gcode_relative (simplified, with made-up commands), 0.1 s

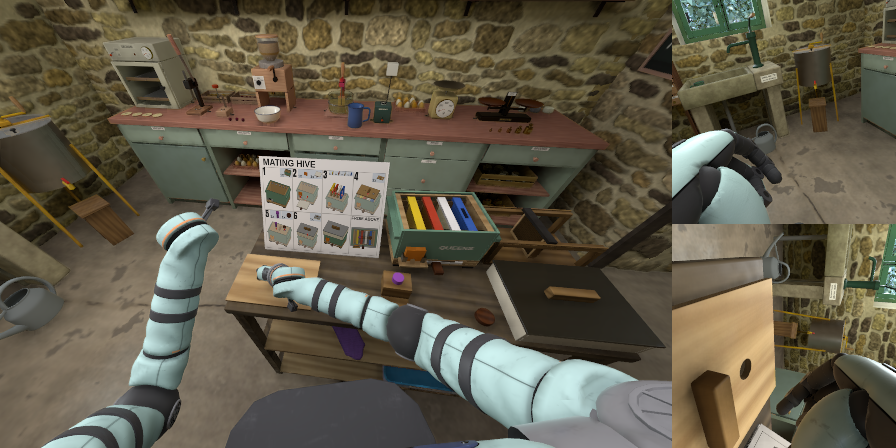R 507 140 947, 69 -16 -71, 22 98 0, 21, tips 13 16 104, 13 63 105, 5 36 62. L 497 302 1134, 57 -5 -82, -19 -98 -6, 23, tips 14 -14 91, 14 -64 91, 5 -36 62. Base. Head -6 45. Camera 76 -8 1567, 70 -8 -71, -11 -99 0

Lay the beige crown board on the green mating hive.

T1 G91 G1 X0.0 Y-0.4 Z-5.6 A0.0 B0.1 C-0.5 S21.5
T2 G91 G1 X0.0 Y0.0 Z0.0 A0.0 B0.0 C0.0 S23.6
